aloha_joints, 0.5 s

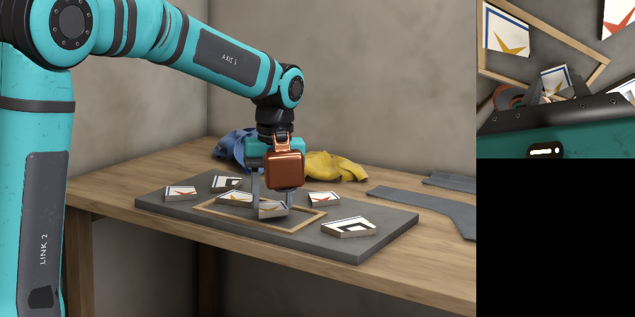R joints -4 3 108 0 69 138, 665 37 51, 0 0 -100, 71 -70 0, 52. Camera -461 -848 532, 73 63 -27, 66 -75 2
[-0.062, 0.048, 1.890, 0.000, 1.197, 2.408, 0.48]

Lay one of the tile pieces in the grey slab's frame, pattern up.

[-0.107, 0.022, 1.872, -0.003, 1.241, 1.851, 0.39]
